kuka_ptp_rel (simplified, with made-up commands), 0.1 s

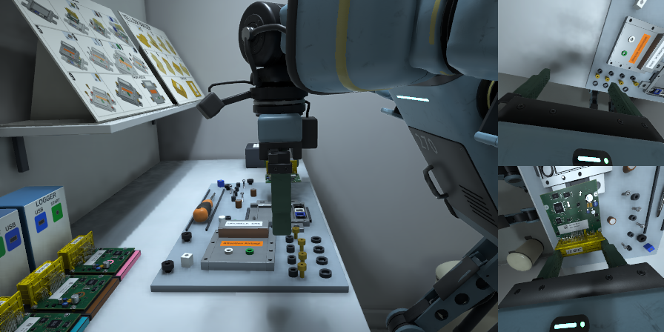R joints 142 39 -110 118 -78 77 -18, 440 -157 100, 0 -1 -100, 100 4 0, 68. L joints 140 65 -99 116 102 -95 50, 447 326 152, 0 0 -100, 0 -100 0, 110. Torso joints 365. Base. Camera 451 759 308, 8 -97 -23, -100 -7 -4

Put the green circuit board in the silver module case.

R: PTP_REL {A1 -0.72, A2 -2.42, A3 1.19, A4 -2.33, A5 0.36, A6 0.20, A7 -7.82}
R: GRIP(58.2)
L: PTP_REL {A1 0.21, A2 0.01, A3 0.12, A4 -0.02, A5 0.14, A6 -0.18, A7 0.00}
SET_torso({t1 -1.4})
